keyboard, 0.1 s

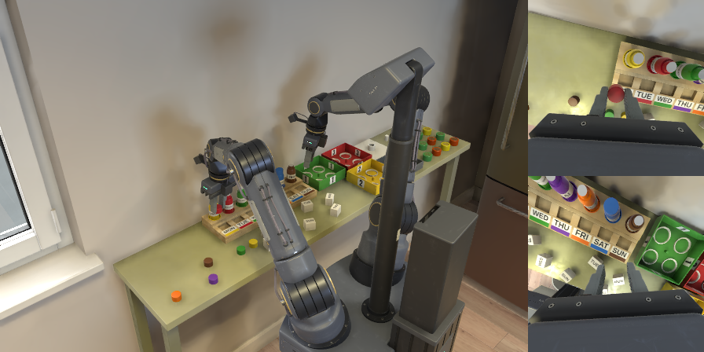R 138 891 1529, -15 99 5, 35 0 94, 37. L -169 928 1313, -12 99 10, 68 1 74, 27. Camera 1053, -1 53 85, 100 2 0

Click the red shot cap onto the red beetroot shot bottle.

L> d5 r5 w21 x27
